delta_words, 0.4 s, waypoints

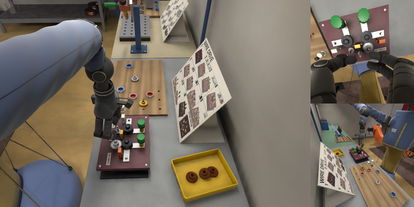R -150 599 468, 0 100 1, -23 1 -97, 26, tips 0 -25 158, 15 23 160, -15 23 160. Base. Camera 730, 0 71 71, 100 -1 0

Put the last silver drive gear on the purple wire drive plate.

R right 11 up 15 away 147 cw 24 open 1t500500500i500499500m500500500 B500500500
